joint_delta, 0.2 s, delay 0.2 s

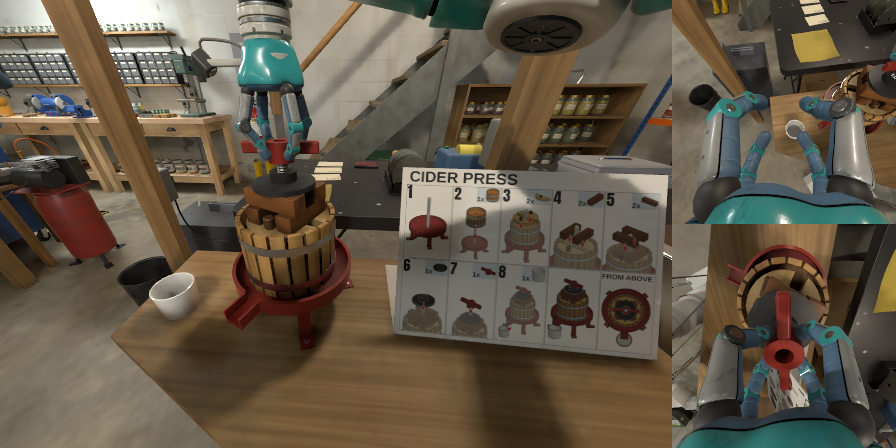R joints 83 21 -56 70 78 -102 127, 517 -50 1028, 0 0 -100, 41 -91 0, 32, tips 0 -23 122, 23 0 122, 0 23 122, -22 0 122. L joints 48 75 -38 123 62 -52 169, 520 250 1096, 70 -39 -60, 2 -83 56, 49, tips 0 31 123, 32 0 123, 0 -31 123, -32 0 123. Torso joints 481. Base. Head -17 30. Camera 163 -28 1099, 83 -25 -50, -29 -96 0

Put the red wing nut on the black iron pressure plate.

R501497501497500503501488t500499500i501500500m500501500r499500500 L499501500499501502499499i500500500m500499500r500500500 B500500500 E500500
